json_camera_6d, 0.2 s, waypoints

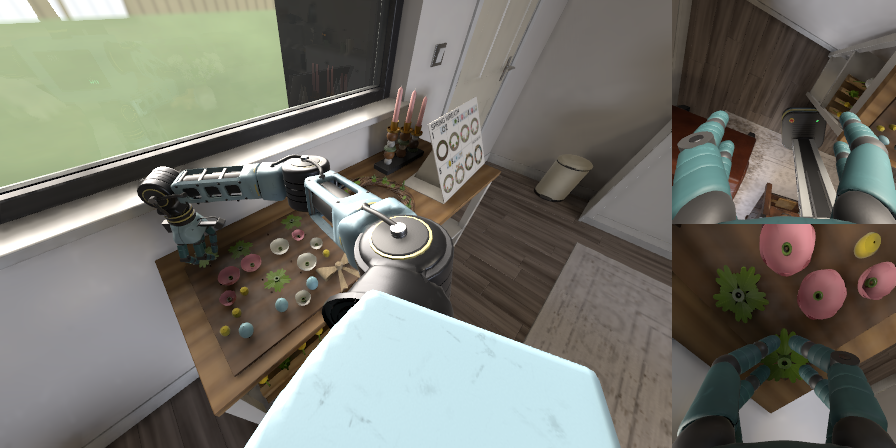R -360 79 638, 0 70 71, 4 71 -70, 8, tips 19 -11 131, 19 13 131, -19 25 131, -19 -24 130. L -528 262 160, 0 70 71, 39 -65 65, 112, tips 19 66 131, 19 -66 131, -19 -66 131, -19 66 131. Base. Head -67 45. Camera 583, 0 -70 -71
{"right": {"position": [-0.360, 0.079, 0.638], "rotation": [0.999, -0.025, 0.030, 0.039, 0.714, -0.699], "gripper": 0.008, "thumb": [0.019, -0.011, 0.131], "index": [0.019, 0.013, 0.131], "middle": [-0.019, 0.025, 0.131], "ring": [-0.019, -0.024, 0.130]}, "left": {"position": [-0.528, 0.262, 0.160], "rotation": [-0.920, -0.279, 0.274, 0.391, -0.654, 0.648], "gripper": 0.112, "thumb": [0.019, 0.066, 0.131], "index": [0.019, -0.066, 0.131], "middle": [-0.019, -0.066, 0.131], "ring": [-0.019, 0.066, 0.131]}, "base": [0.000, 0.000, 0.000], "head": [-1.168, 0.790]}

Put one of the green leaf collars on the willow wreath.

{"right": {"position": [-0.360, 0.073, 0.631], "rotation": [0.999, -0.027, 0.028, 0.039, 0.712, -0.701], "gripper": 0.000, "thumb": [0.019, -0.005, 0.128], "index": [0.019, 0.004, 0.127], "middle": [-0.019, 0.015, 0.128], "ring": [-0.019, -0.016, 0.128]}, "left": {"position": [-0.529, 0.262, 0.161], "rotation": [-0.921, -0.279, 0.273, 0.391, -0.653, 0.648], "gripper": 0.112, "thumb": [0.019, 0.066, 0.131], "index": [0.019, -0.066, 0.131], "middle": [-0.019, -0.066, 0.131], "ring": [-0.019, 0.066, 0.131]}, "base": [0.000, 0.000, 0.000], "head": [-1.168, 0.790]}
